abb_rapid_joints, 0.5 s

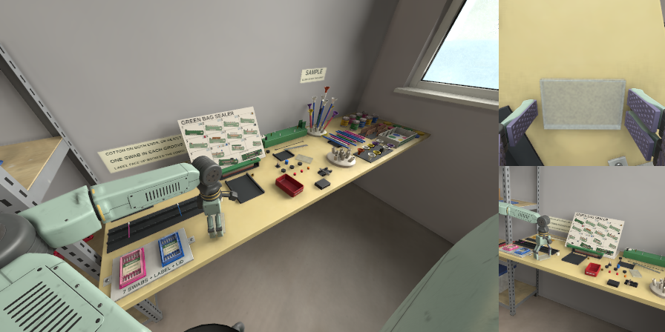R joints -42 104 93 121 80 80 33, 621 -130 16, 0 0 -100, -94 35 0, 97. Torso joints 573. Base. Camera 231 -44 558, 69 -41 -59, -51 -86 0
MoveAbsJ [-42.3,104.0,93.1,120.9,79.7,80.4,32.9], vmax, fine, tool0;
g_MoveTo 97.0;
Set_torso [573.0];
Set_base [0.0,0.0,0.0];

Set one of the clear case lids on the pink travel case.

g_MoveTo 83.8;
Set_base [0.0,-0.1,0.0];
